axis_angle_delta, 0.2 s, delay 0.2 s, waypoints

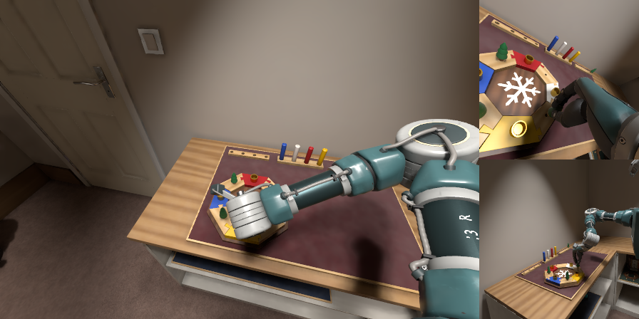R 422 -64 107, 7 -7 -99, 82 -56 10, 6, tips 15 34 125, 23 51 125, 7 59 126, -10 41 59, -21 41 54. Base. Camera 135 2 608, 72 4 -70, 5 -100 0

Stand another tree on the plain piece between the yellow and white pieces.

position: 0.0 -0.1 -0.3; rotation: 0.99 0.11 0.01 1.0; gripper: 0.0; thumb: 0.0 0.5 -0.1; index: 0.0 0.0 0.0; middle: 0.0 -0.5 -0.2; ring: 0.0 0.0 -0.1; little: 0.1 0.0 0.0
base: 0.0 0.1 0.0
